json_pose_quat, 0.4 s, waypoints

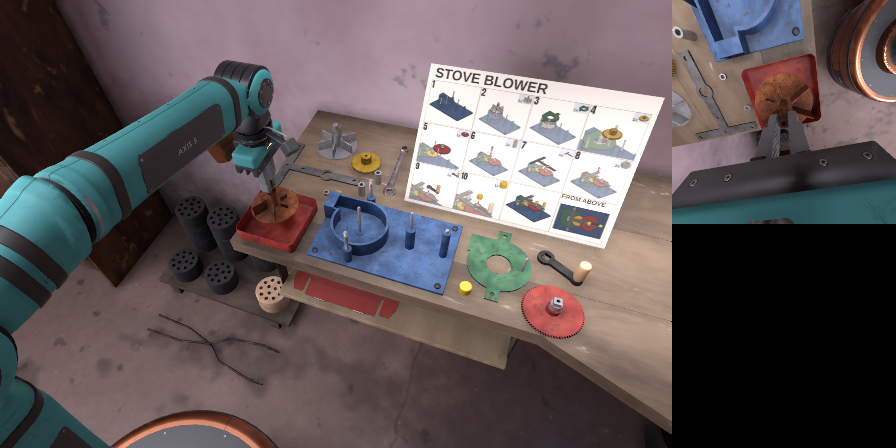R 621 170 932, 0 0 -100, -96 -29 0, 13. Camera 235 -382 1583, 45 44 -77, 63 -78 -7
{"arm": {"position": [0.621, 0.170, 0.932], "rotation": [0.002, 0.803, -0.596, 0.000], "gripper": 0.013}}

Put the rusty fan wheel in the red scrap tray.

{"arm": {"position": [0.620, 0.168, 0.908], "rotation": [0.002, 0.798, -0.602, 0.000], "gripper": 0.008}}
